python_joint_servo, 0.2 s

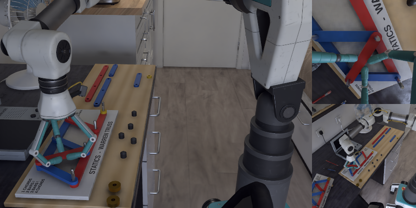R joints 102 8 -112 71 -78 72 134, 590 84 19, 1 0 -100, -27 96 0, 20, tips 0 -21 167, 11 8 166, -11 8 166. Torso joints 256. Base. Camera 495 778 513, -16 -88 -44, -98 19 0
arm.servo_j([1.784, 0.141, -1.951, 1.234, -1.368, 1.251, 2.338])
arm.gripper.move(0.020)
arm.move_thumb(0.000, -0.021, 0.167)
arm.move_index(0.011, 0.008, 0.166)
arm.move_middle(-0.011, 0.008, 0.166)
torso.move(0.256)
base.move(0.000, 0.000, 0.000)

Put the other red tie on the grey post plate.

arm.gripper.move(0.022)
arm.move_thumb(0.000, -0.022, 0.167)
arm.move_index(0.012, 0.009, 0.166)
arm.move_middle(-0.013, 0.009, 0.166)
